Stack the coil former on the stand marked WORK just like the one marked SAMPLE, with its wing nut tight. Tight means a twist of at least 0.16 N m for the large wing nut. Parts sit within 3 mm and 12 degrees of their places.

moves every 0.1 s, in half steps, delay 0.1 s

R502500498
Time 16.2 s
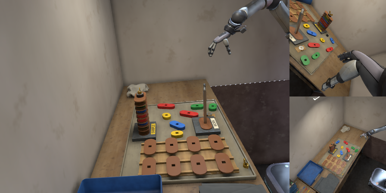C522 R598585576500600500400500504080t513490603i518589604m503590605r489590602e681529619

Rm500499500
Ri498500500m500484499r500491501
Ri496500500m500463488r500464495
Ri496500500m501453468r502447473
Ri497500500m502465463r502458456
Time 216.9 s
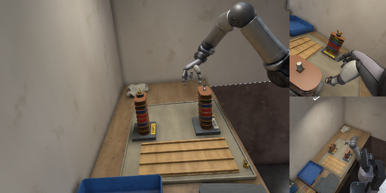C522 R548604529497590457400500507039t512504605i512574606m505537561r492534554e591528485

R392554574502524500500e448564565
R385558564502528500500r500500501e448568551
R380560549502532500500e451570536
R376562533502534502500e450572524
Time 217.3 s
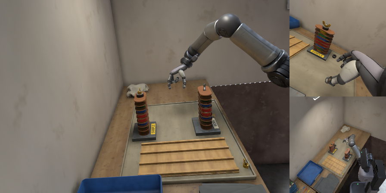C522 R531613541493591458402501518039t512504605i512574606m505537562r492534555e583538496

R373564515502534502500e451572510
R371564499502536502500e452572498
R372566483502534500500e453576488
R373566473502534500500e454580482
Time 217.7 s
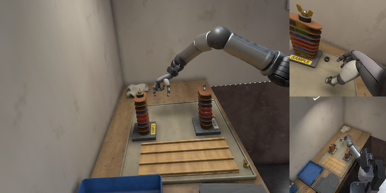C522 R511623545486591461406500535039t512504605i512574606m505537562r492534555e575549499

R377572469502530502500e454590482
R385578470502528502500
R408578476500520502500
R434570486500514502500
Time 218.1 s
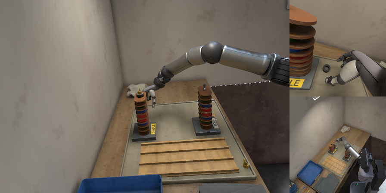C522 R492634541480591465413500549039t512504605i512574606m505537562r492534555e568562497

R463548491
hold
R496508496
hold
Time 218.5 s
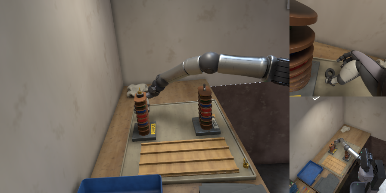C522 R485642540478591465415500553039t512504605i512574606m505537562r492534555e566573497

hold
hold
R502520500t500503500i500497500
R502540498t500509500i500496500
R502554498t500504500
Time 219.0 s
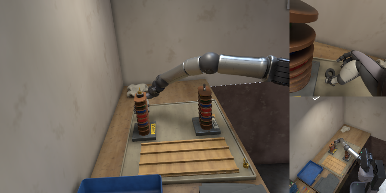C522 R485642540478591465415500553038t512504605i512573606m505537562r492534555e566574498

R502554498t500503500i500496500
R502538500t500503500i500496500
R502520500i500496500
Rt500501500i500498500
